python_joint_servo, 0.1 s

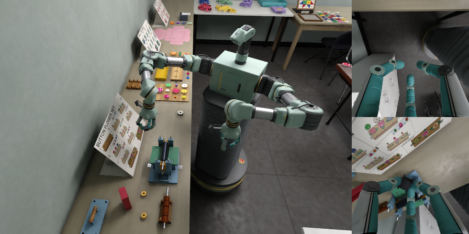R joints 112 40 -110 89 -112 101 50, 565 -274 211, 9 -7 -99, -81 58 -12, 13, tips 0 -30 146, 5 4 145, -5 4 146. L joints 111 34 -99 108 -106 107 -83, 459 142 235, 0 0 -100, -51 -86 0, 32, tips 0 24 146, 21 -12 146, -21 -12 147. Torso joints 338. Base. Camera 1132 284 1056, -59 -39 -70, -55 83 0
right.servo_j([1.953, 0.703, -1.921, 1.545, -1.951, 1.770, 0.865])
right.gripper.move(0.013)
right.move_thumb(0.000, -0.030, 0.146)
right.move_index(0.005, 0.004, 0.145)
right.move_middle(-0.005, 0.004, 0.146)
left.servo_j([1.944, 0.597, -1.726, 1.878, -1.857, 1.861, -1.444])
left.gripper.move(0.032)
left.move_thumb(0.000, 0.024, 0.146)
left.move_index(0.021, -0.012, 0.146)
left.move_middle(-0.021, -0.012, 0.147)
torso.move(0.338)
base.move(0.000, 0.000, 0.000)

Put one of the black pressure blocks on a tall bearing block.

right.servo_j([1.914, 0.597, -1.900, 1.470, -1.918, 1.693, 0.596])
right.gripper.move(0.021)
right.move_thumb(0.000, -0.005, 0.134)
right.move_index(-0.022, -0.013, 0.121)
right.move_middle(0.022, -0.013, 0.121)
left.move_thumb(0.000, 0.025, 0.146)
left.move_middle(-0.020, -0.011, 0.146)
